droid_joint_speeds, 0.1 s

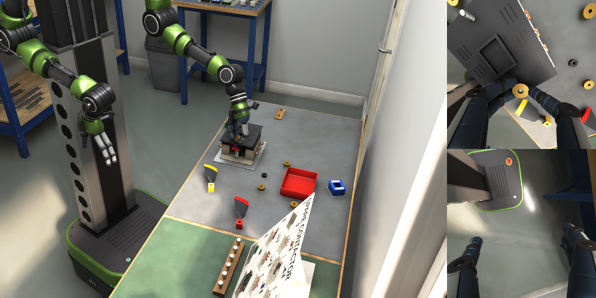R joints -7 -31 106 6 -112 11, 176 -201 889, 4 -1 -100, 100 -5 4, 126, tips 0 -75 146, 12 74 147, -12 74 147. L joints 0 -4 80 19 -43 148, 470 200 860, -6 2 -100, 93 -37 -6, 16, tips 0 18 144, 12 -15 146, -12 -15 146. Torso joints 841. Base. Camera 1186 -874 1732, -48 66 -58, 80 60 2

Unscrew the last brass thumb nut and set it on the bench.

[0.01, 0.00, 0.00, 0.00, 0.00, -0.01, 0.00, 0.000, 0.000, 0.000, 0.000, 0.000, 0.000, 0.000, 0.000, 0.000, 0.00, -0.01, 0.04, -0.01, -0.03, 0.01, 0.85, 0.000, 0.012, 0.000, 0.000, -0.012, 0.000, 0.000, -0.012, 0.000, 0.000, 0.000, 0.000, 0.00]
